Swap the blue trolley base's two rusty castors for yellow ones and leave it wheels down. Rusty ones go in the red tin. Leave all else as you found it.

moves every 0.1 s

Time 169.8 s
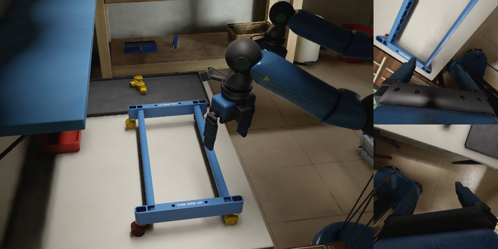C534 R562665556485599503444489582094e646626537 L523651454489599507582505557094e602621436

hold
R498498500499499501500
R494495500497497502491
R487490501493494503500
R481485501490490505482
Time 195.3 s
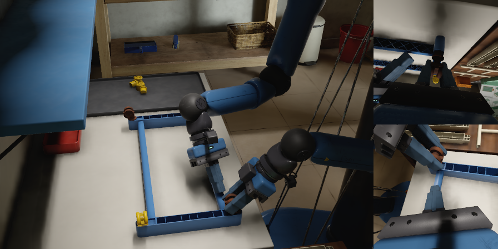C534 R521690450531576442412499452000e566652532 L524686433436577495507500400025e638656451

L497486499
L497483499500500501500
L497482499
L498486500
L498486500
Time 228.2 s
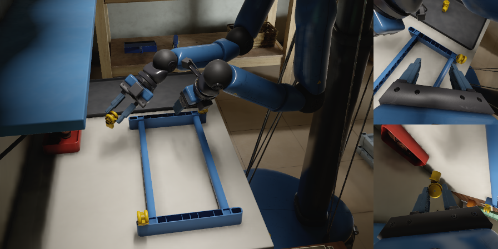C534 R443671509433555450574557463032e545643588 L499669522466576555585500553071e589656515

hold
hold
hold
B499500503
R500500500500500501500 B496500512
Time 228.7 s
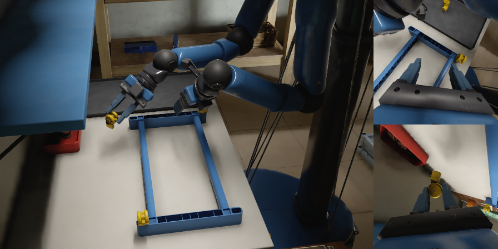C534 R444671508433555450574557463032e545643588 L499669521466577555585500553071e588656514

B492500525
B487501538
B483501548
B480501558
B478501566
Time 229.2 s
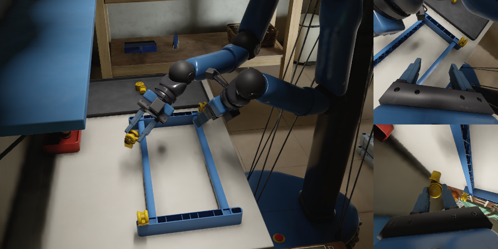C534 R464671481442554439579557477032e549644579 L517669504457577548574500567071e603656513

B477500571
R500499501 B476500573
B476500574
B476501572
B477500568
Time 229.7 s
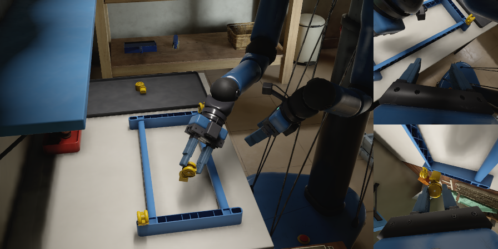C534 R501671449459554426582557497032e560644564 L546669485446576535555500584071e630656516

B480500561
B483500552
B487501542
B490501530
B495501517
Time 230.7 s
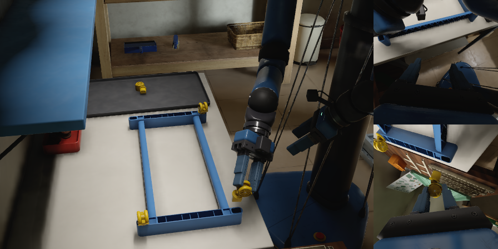C534 R534671432475554420581557513032e569644556 L571669476440577524537500593071e648656522

hold
hold
hold
hold
R498507501
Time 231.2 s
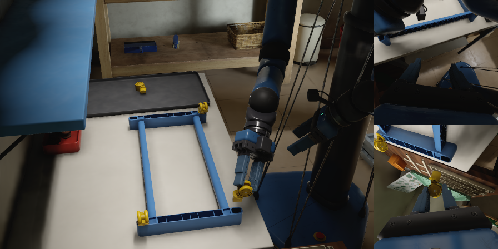C534 R534671432474554420581557513032e570644556 L571669476440577524537500593071e648656522

R497513503500501500500
R499515503
R501514502
R502509501
R501504500
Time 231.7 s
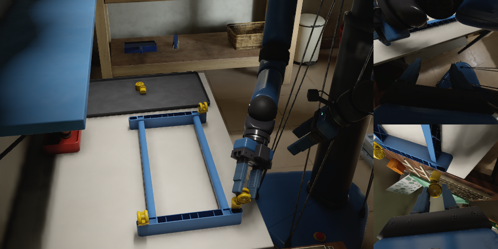C534 R533678433474554420581557512032e570644557 L571669476440577524537500593071e648656522

R501501500
hold
hold
hold
R500503500
R501507500
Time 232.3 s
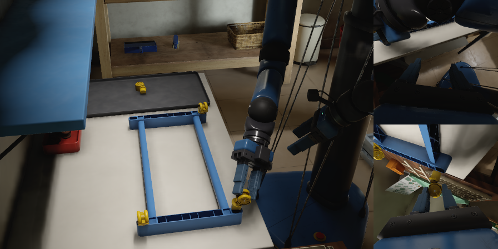C534 R534679433474554420581557512032e570644557 L572669476440576524537500593071e648656522

R501507500
R501505500
R502502499
R504501498499500499500
R503500499497500497500
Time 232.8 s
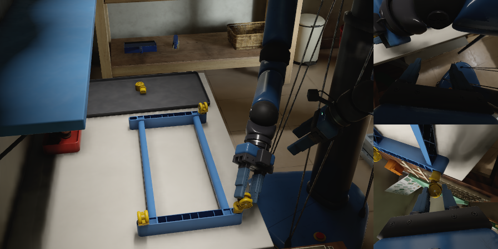C534 R535681433474554420582557512032e570644557 L572669476440576524537500593071e648656522

R501500500495500495500
R499501502493499492500
R497501503492499491500
R496501503493500492500
R496502502495500494500
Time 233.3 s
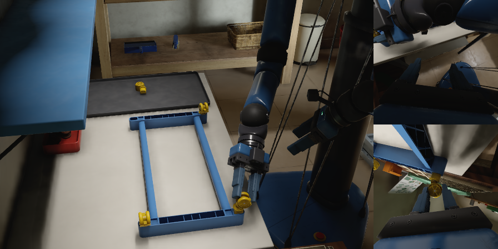C534 R534682434481547414588547506032e569645560 L571669476440577524537500593071e648656522

R498501501497500497500
R500501501
hold
hold
R500505500
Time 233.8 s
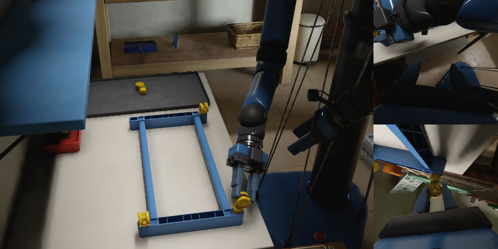C534 R534682434483545412589544505032e568646561 L572669476440576524537500593071e648656522

R500509501
R500513501
R499518501
R499519501
R498518501
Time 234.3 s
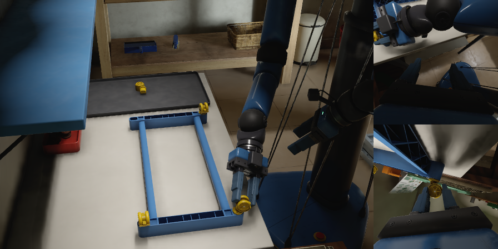C534 R534685434483543412589545504033e568645560 L572669476440576524537500593071e648656522

R498514501
R499513501
hold
hold
hold
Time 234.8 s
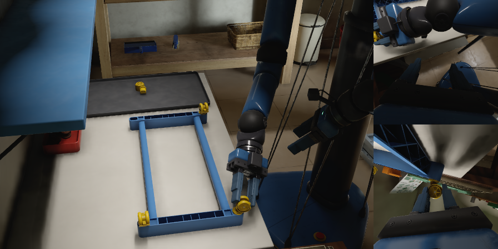C534 R534685434483543411589544504032e568645560 L572669476440576524537500593071e648656522

hold
R499508501
R499503501
R499498501
R499495502
R500495501
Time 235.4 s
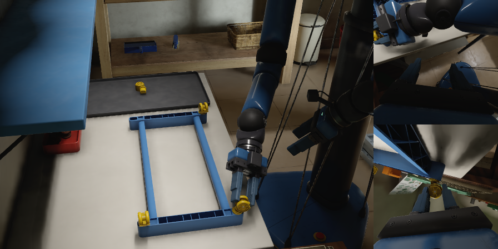C534 R533685434483545413589544505032e568646561 L571670476440577524537500593071e648656522

hold
hold
hold
R500499500
hold
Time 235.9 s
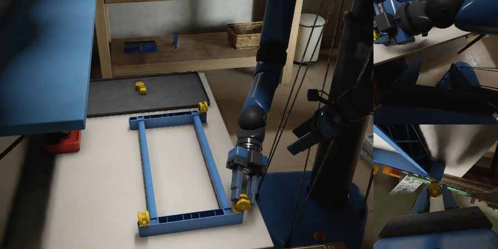C534 R533684434482545413589545505032e568646561 L571669476440576524537500593071e648656522

hold
R500503500
R500506500500500500528
R500505500
hold
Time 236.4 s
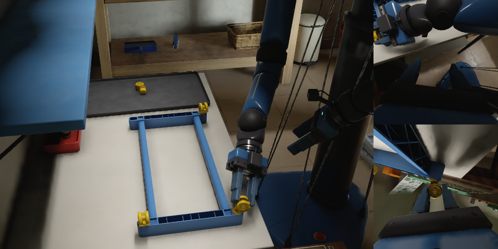C534 R533685434482545412589545505033e568645560 L572669476440576524537500593071e648656522

hold
hold
hold
hold
hold
R502491507 L495501504500503500500
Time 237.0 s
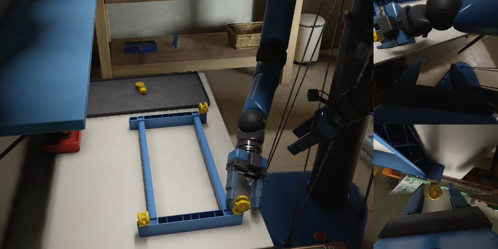C534 R534685434483545413589545505060e568645560 L571669476440576525538500593071e648656522

R503482515 L488503508500507500500
R500476520501500498500 L479506513500513500500
R494474521502501496500 L472508519500518500500
R473481515504501490500 L464510524500522500500
R453490509507500484500 L457511527501525500500
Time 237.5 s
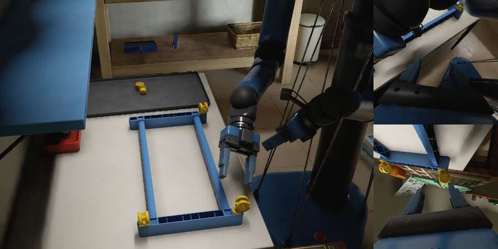C534 R527674444487551415594534506060e568649567 L556674486451577542565499576071e642657513

R443489510507499480500 L454512528501527501500
R443485515505499478500 L455513528500527501500
R447483522503501477500 L461511526499523500500
R451484530502504476500 L469508522499519500500
R455489538503509474500 L479505515500513501500
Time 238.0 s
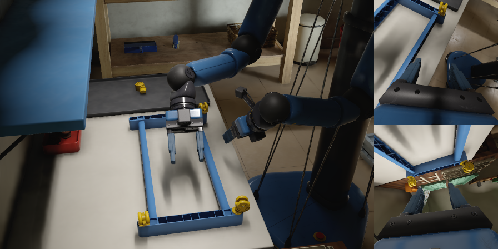C534 R497667455509558419599491504060e547640562 L535680499474577559591500541071e621654501

R458494543504513472503 L487503509500508501500
R463497549504515472500 L493501504500504500500
R468498553503517472500
R473501557503519472500
R476503559504520473500
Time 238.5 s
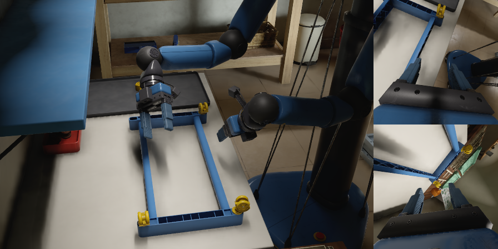C534 R478666484514557419577442472063e538640573 L533680501477577560593499537071e616653500

R480505560505520474500
R482506560505521474500
R483508561505521474500
R485508561505521474503
R486508561506521475500
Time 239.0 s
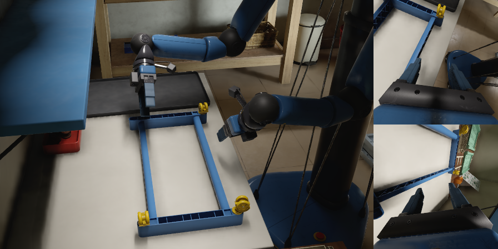C534 R469670518511558420524420445063e538644587 L533680501477577560593500537071e616653500

R486509562506521475500
R487508563506522475500
R488509563507522475500
R488509563507521475500
R488508563506521476500
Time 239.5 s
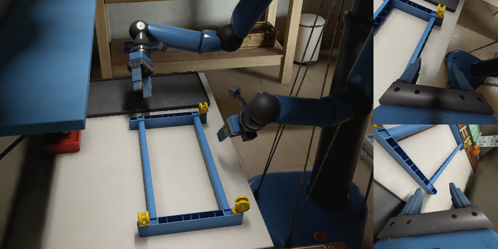C534 R462674549507563423468428438066e537645600 L533680501477577560593500537071e616653500

R488509563507522476500
R489509563507522475500
R490508563507522476500
R490508563507523476500
R490507562507523476500
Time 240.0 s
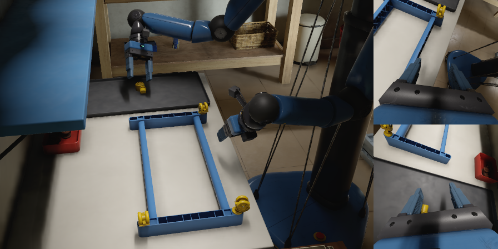C534 R456678584506569428418462457066e531641612 L533680501477577560593500537071e616653500

R491507560507522477500
R493506551506519481500
R495505541506515485500
R497503528504511489500
R498501516502507493500
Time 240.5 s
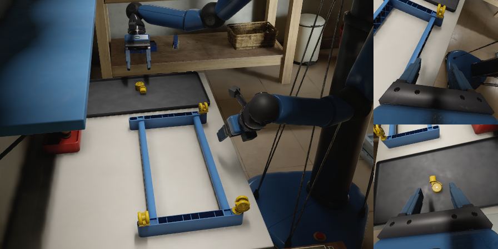C534 R453682610508573433401498487066e524633623 L533680501477577560593500537071e616653500

R499501508502503497500
R499500504501501499500
hold
hold
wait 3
R501499499
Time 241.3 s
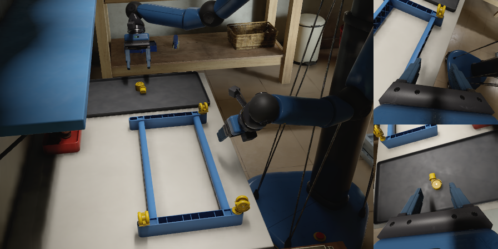C534 R452682612508574433401500489066e523632624 L533680501477577560593500537071e616653500

hold
hold
hold
R501510495
R501521489
R502528485
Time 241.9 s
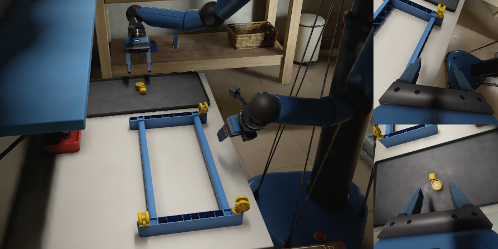C534 R453686609508574433401500488066e523632623 L533680501477577560593500537071e616653500

R502528484
R502523486
R501515490501499500460
R501508494501499500460
R500503498500500501460
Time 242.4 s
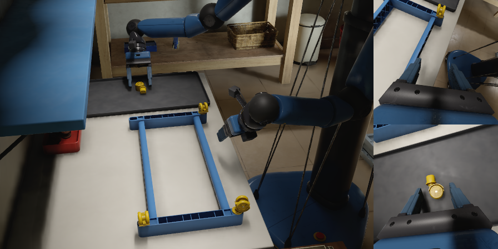C534 R454697603509574434401501487066e523633620 L533680501477577560593500537071e616653500

hold
hold
R500499500500500500460
R500499500500500500464
hold
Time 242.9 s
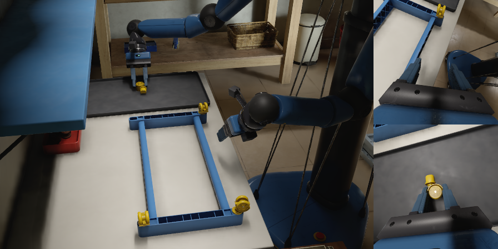C534 R454697603508574434401500488034e523633620 L533680501477577560593500537071e616653500

hold
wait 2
R501488500
R501476500
R501470498500497502500
R500469494500493505500
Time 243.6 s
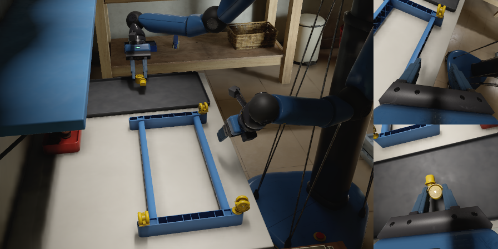C534 R454687602508575434401497485034e525635619 L533680501477577560593500537071e616653500

R501475488499487511500
R502483483499480517500
R502489478499473522500
R501492474500469526500
R502495472500467528500
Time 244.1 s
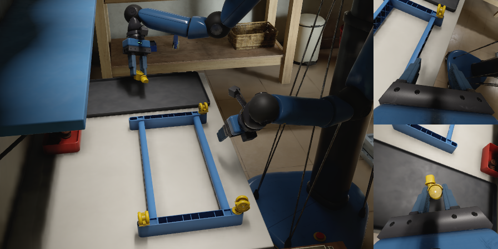C534 R454679591508578438427462444034e528638613 L533680501477577560593500537071e616653500

R502496471499466529500
R502497470499465529500
R502498469499465529500
R501499469500466529500
R502499469500466529500
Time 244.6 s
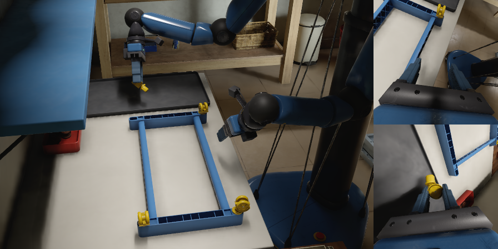C534 R455678576505580441495441419034e532642605 L533680501477577560593500537071e616653500

R502498469499466529500
R502499469499465529500
R502499469500465530500
R502499468500466530500
R502499467499466529500
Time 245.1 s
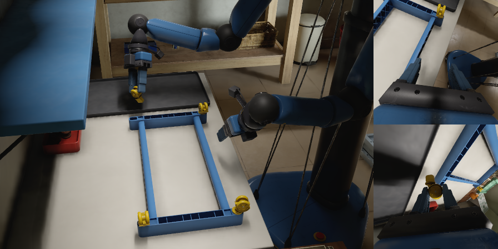C534 R457678557497581441578465449034e536645599 L533680501477577560593500537071e616653500

R502499467499466529500
R502500469500469528500
R503501472500472525500
R503501476499476520500
R502502481499481516500
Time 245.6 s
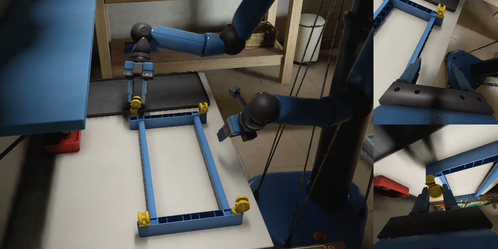C534 R458678541493578437600507498034e539646594 L533680501477577560593500537071e616653500

R501501487500488511500
R501501492500493507500
R501500496500496504500
hold
hold
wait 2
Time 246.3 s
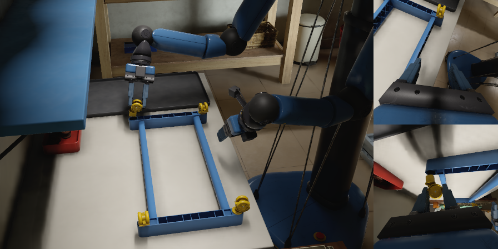C534 R458679538492577437598517508034e540646593 L533680501477577560593500537071e616653500

R500504500
R500507500502500499500
R500506500
R500504500
R503503499499500500500
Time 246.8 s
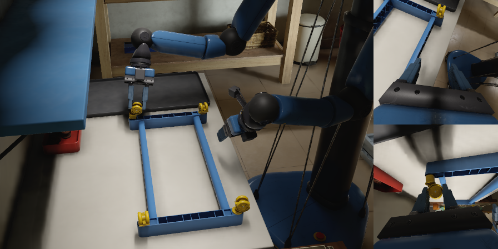C534 R458682538493578438598516509034e539646592 L533680501477577560593500537071e616653500

R505501498
R504500499497500498500
R501500500495500495500
R498500501493500492500
R497500502492500491500 L500500500
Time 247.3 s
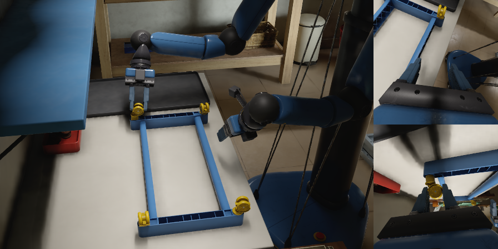C534 R459682537498574432599509508034e538645593 L533680501477577560593500537071e616653500

R497501503493500492500
R497501503495500494500
R499501502
hold
R500500500500500500500
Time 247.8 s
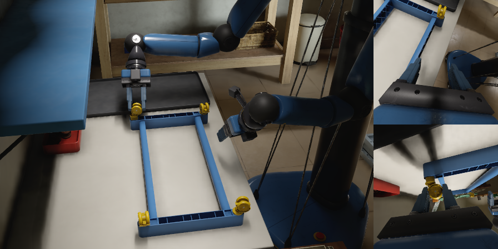C534 R458683538505568427600501507034e534643594 L533680501477577560593500537071e617653500

hold
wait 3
R500505500
R500509500
R500514500
R500518500
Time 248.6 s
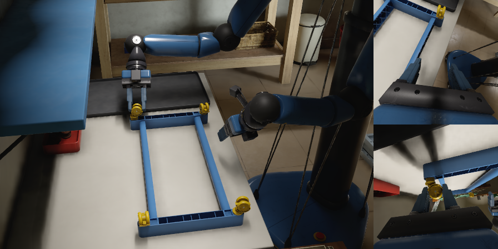C534 R458684538504567426600502508034e534643594 L533680501476577560593500537071e617653500

R500518500
R500516500
R500514500
hold
hold
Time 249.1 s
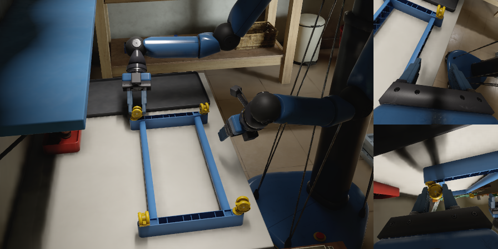C534 R458686538504567426600502508034e533642595 L533680501476577560593500537071e617653500

hold
R500509500
R500503500
R500498500
R500494500
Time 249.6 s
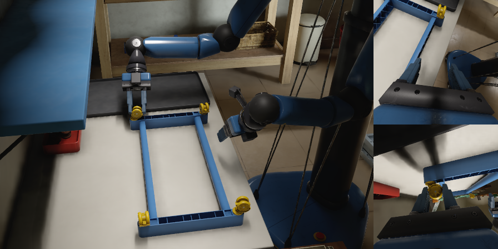C534 R458686538505568426600501507034e534643594 L533681501477577560593500537071e617653500

R501493500
hold
hold
R500500500500500499500
hold
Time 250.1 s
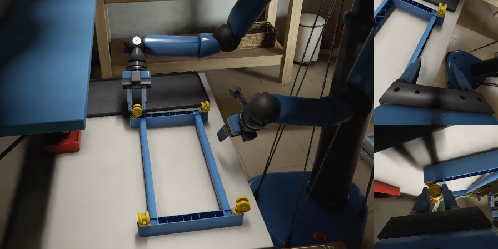C534 R458684538505568427600501507034e534643594 L533680501477577560593500537071e616653500

hold
hold
hold
R500503500
R500506500500500500526
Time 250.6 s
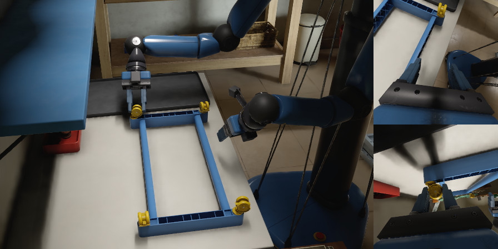C534 R458685538505568427600501507034e534643594 L533680501477577560593500537071e616653500

R500505500
hold
hold
hold
hold
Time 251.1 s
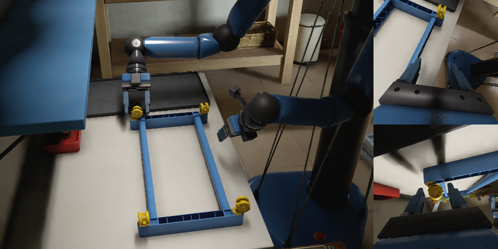C534 R458686538505568427600501507058e534643594 L533680501477577560593500537071e617653500

hold
hold
R500490505
R500479511
R499471517
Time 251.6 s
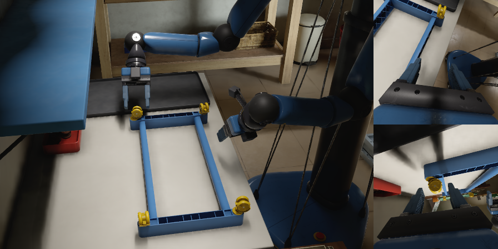C534 R458680542505568427600501507060e534643595 L533680501477577560593500537071e617653500

R497467520500501499505
R491474521502509499500
R483486523504518499510
R477493524505525498500
R474495526505529498500
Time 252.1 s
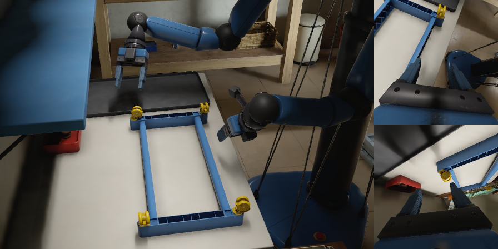C534 R449670554485573433597499477070e535644599 L533680501477577560593500537071e616653500

R477497524505527499500
R481497520504522499500
R487498514503515499500
R492499509502509500500
R496500504501505500500
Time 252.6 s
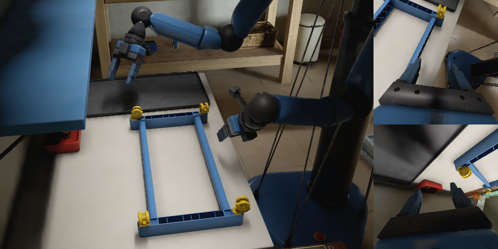C534 R441669563467576445585500448070e538645600 L533680501477577560593500537071e617653500

R499500502
hold
hold
hold
B502503497
B508512489
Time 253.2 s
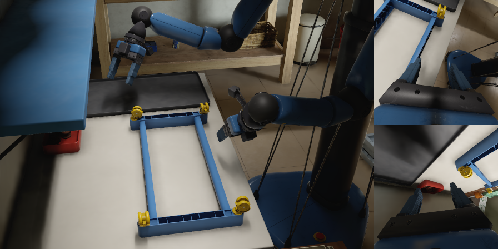C534 R441669563466577445585500447070e538646599 L532680501477577560593500537071e616653500

B516525478
B523536468
B529543461
B532546458
R499500499 B531545458
